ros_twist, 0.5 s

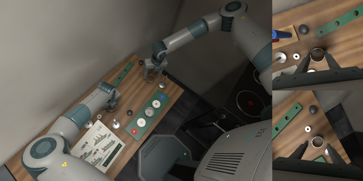R 571 -238 70, 0 0 -100, -58 -82 0, 82. L 596 100 24, 0 0 -100, -7 -100 0, 60. Base. Camera 333 211 876, 26 -33 -91, -70 -72 6

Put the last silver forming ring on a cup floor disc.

right_twist: {linear: {x: 0.000, y: 0.000, z: 0.000}, angular: {x: 0.00, y: 0.00, z: 0.00}}
right_gripper: {position: 0.082}
left_twist: {linear: {x: -0.113, y: -0.038, z: 0.100}, angular: {x: 0.00, y: 0.00, z: -0.22}}
left_gripper: {position: 0.050}
cmd_vel: {linear: {x: 0.000, y: 0.000}, angular: {z: 0.000}}
